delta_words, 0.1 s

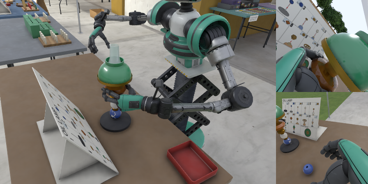R -185 414 1078, 50 72 -49, -70 0 -71, 72, tips 15 3 124, 21 90 125, 4 90 125, -12 91 122, -27 92 108. L -70 435 686, -55 1 83, 83 0 55, 85, tips 17 2 124, 24 -100 126, 6 -96 125, -10 -40 59, -21 -40 54. Base. Camera 618, 3 55 84, 100 -5 0

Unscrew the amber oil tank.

R near 1 tipaway 0 open 1t500500500i500500500m500499500r500500500l500500500 L right 2 down 1 near 2 ccw 16 close 15t497484501i499504501m500507500r500499498l500500499 B500500500
